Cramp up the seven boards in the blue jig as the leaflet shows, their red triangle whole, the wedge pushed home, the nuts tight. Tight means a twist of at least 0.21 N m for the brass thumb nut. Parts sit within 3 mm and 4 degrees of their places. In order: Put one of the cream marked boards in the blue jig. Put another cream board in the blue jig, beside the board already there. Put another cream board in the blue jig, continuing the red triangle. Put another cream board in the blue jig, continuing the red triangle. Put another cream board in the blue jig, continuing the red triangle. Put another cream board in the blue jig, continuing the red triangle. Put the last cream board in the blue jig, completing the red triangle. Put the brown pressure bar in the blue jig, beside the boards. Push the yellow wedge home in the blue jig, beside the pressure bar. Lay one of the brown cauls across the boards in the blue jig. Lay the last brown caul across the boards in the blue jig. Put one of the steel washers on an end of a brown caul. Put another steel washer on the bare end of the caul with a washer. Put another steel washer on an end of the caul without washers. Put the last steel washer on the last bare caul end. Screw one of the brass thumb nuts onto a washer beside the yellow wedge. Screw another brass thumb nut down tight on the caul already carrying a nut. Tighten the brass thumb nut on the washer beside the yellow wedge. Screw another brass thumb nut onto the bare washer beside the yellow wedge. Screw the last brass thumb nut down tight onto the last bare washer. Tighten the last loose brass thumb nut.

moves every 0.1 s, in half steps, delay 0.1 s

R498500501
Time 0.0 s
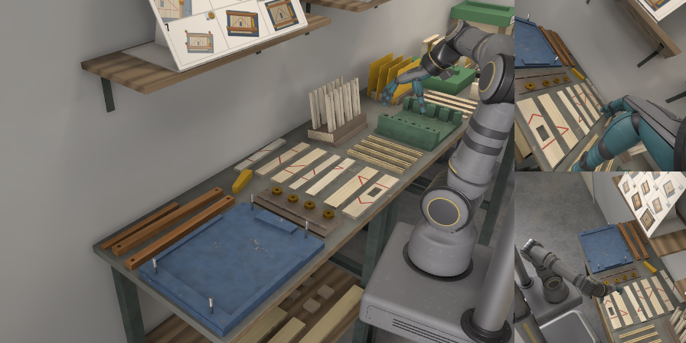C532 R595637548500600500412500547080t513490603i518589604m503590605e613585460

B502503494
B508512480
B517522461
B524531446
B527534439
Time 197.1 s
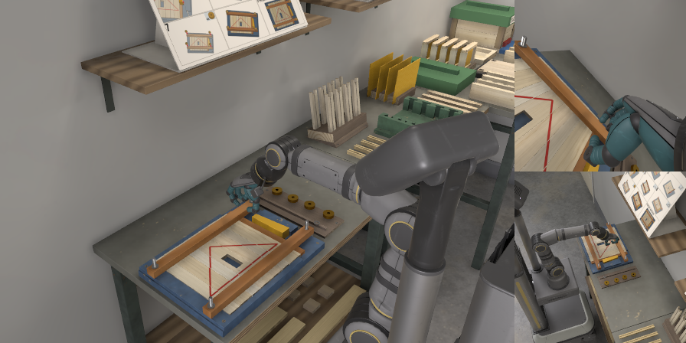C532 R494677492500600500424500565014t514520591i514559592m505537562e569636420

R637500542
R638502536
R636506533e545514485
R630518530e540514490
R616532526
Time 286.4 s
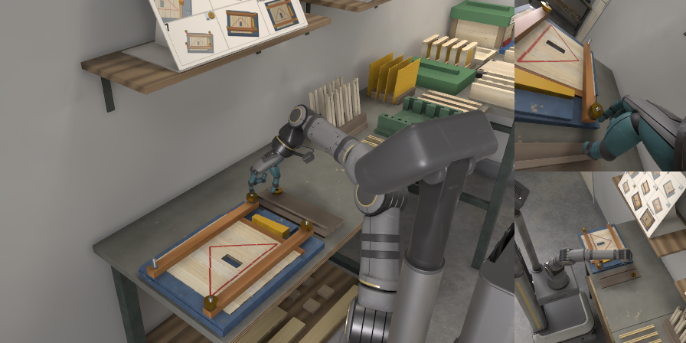C532 R506685521499600500402499478022t513515604i511564605m505536560e565645459

R478502448
R459502466i501502501
R452500498i500502501
R454500525
R472500547
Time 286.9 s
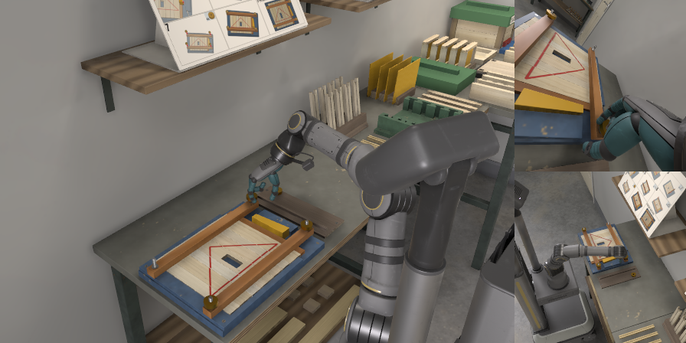C532 R502685514500600500403500477022t513515604i513562605m505537562e564643454

R493500558
R520502553i498499500
R542502535i498495500
R552500506
R550500479i501492499
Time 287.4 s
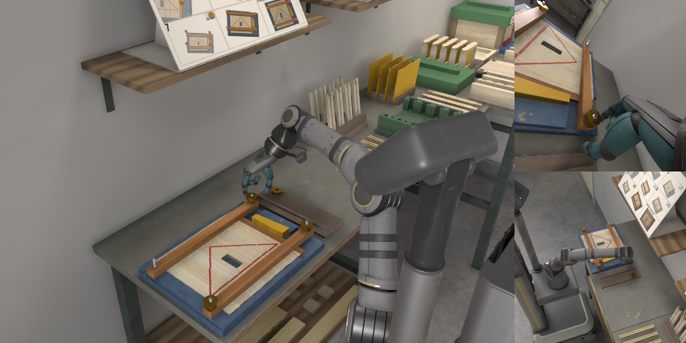C532 R500686522500600500403500477025t513515604i512569606m505537562e562648463

R531498454i502492499
R508500439i502494499
R479500450i501499500
R461502470i500502501
R453500500i500503501
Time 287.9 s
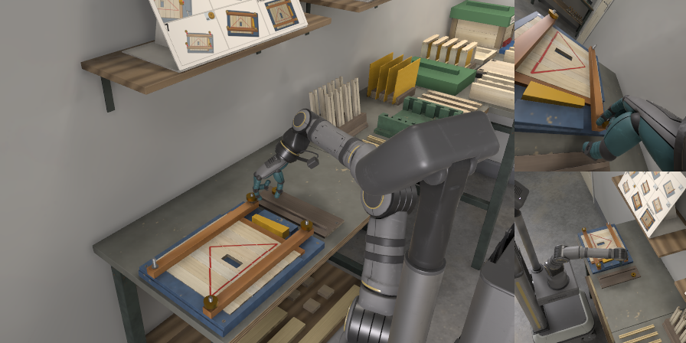C532 R505686514500600500403500477021t513515604i513560605m505537562e564642454

R454500525
R472500547i499505500
R494502560
R523502554i498500500
R542502535
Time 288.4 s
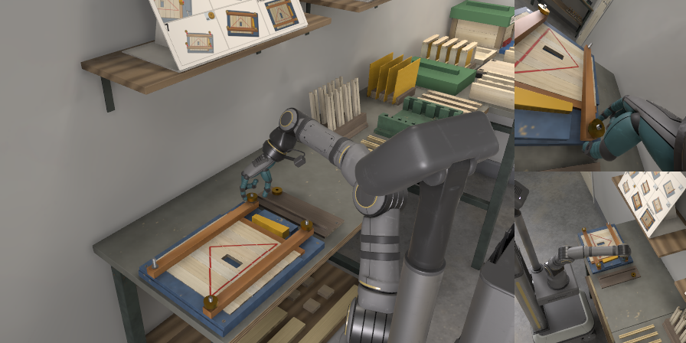C532 R498685518500600500403500476025t513515604i513568605m505537562e562646461

R552500506i500494500
R549500477i501492499
R531500454i502491499
R508500439i502493499
R479502450i501499500
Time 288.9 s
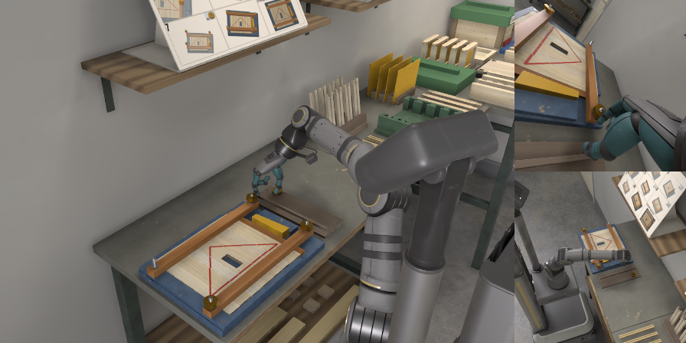C532 R506686520500600500403500478022t513515604i512561604m505537562e565645459

R461500470i500502501
R453500500i500503501
R454500525
R472500547i500504500
R494502560i499503500
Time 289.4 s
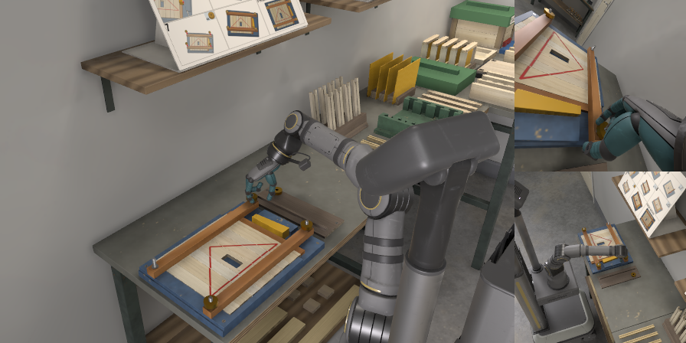C532 R500686514500600500403500477021t513515604i514561605m505537562e563643456

R521502555i498500500
R542502535i498496500
R552500506i499494500
R549500477i500492500
R532500455i502492500
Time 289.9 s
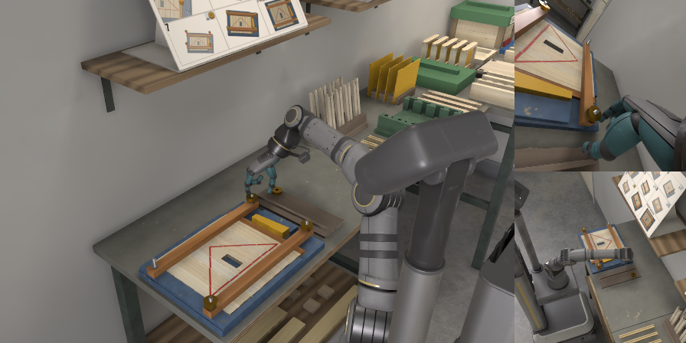C532 R502686523500600500403500477026t513515604i511569605m505537562e563648462

R508500439i502493499e514468445
R479502450i501499500
R461500470i501502500
R453500500i500503500
R455500522i500503500
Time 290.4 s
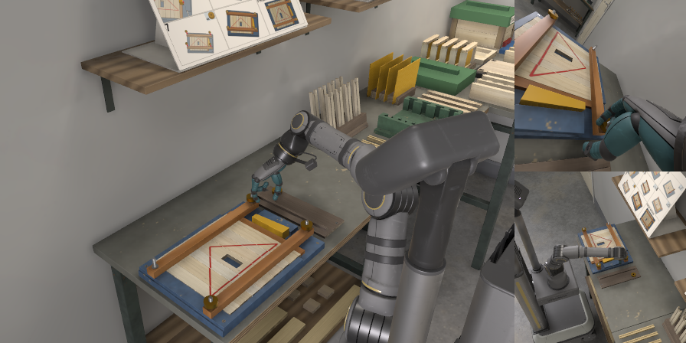C532 R503686514500600500403500477021t513515604i513561605m505537562e564643455

R467500527
Ri498504500
Ri498501500
hold
Ri499498500
